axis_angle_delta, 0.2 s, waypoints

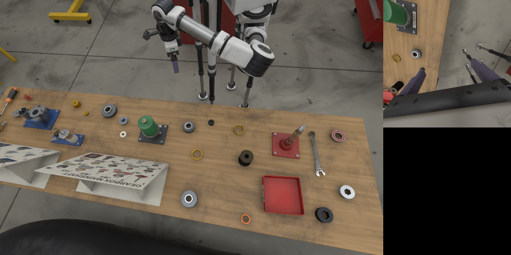R 301 -406 1068, 4 -5 -100, -100 7 -4, 110. Base. Camera 943 -468 1715, -43 5 -90, 32 94 -10

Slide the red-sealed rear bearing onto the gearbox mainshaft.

position: 0.0 0.0 -1.4
